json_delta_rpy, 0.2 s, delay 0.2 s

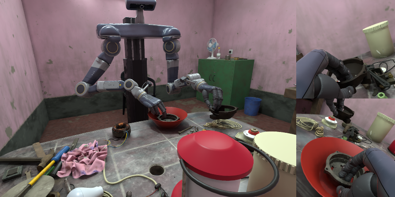R 390 -27 36, 21 34 -92, 90 29 32, 15, tips 15 32 124, 23 62 126, 6 62 125, -10 41 62, -21 39 56. L 571 149 115, 59 -24 -77, -81 -19 -56, 5, tips 14 -35 124, 23 -55 125, 7 -54 125, -10 -43 56, -22 -42 51. Camera 1085 -375 369, -89 35 -29, 38 93 -3

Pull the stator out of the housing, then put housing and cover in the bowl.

{"right": {"position": {"x": 0.1, "y": 0.1, "z": 6.1}, "grip": 0.17, "ring": {"ring_x": 0.0, "ring_y": -0.1, "ring_z": 0.9}}, "left": {"position": {"x": -4.2, "y": -3.3, "z": 0.9}, "rotation": {"roll": 0.0, "pitch": 0.2, "yaw": -0.8}, "grip": 0.00}}
